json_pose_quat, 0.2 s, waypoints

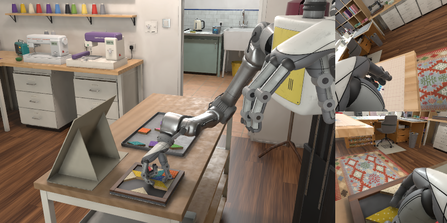R 541 -9 27, -12 51 -85, 97 26 1, 15, tips 16 28 123, 18 72 124, 7 48 73, -11 45 65. L 404 541 481, 0 0 -100, -100 0 0, 104, tips 9 10 133, 25 -112 135, 7 -113 135, -11 -113 131. Base. Camera 645 952 651, -13 -93 -35, -99 14 0
{"right": {"position": [0.541, -0.009, 0.027], "rotation": [0.210, -0.585, -0.764, -0.170], "gripper": 0.015, "thumb": [0.016, 0.028, 0.123], "index": [0.018, 0.072, 0.124], "middle": [0.007, 0.048, 0.073], "ring": [-0.011, 0.045, 0.065]}, "left": {"position": [0.404, 0.541, 0.481], "rotation": [0.001, 0.707, -0.707, 0.000], "gripper": 0.104, "thumb": [0.009, 0.010, 0.133], "index": [0.025, -0.112, 0.135], "middle": [0.007, -0.113, 0.135], "ring": [-0.011, -0.113, 0.131]}, "base": [0.000, 0.000, 0.000]}

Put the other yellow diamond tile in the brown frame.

{"right": {"position": [0.541, -0.008, 0.027], "gripper": 0.011, "thumb": [0.016, 0.030, 0.122], "index": [0.018, 0.069, 0.122]}, "left": {"rotation": [0.001, 0.707, -0.707, -0.001]}}
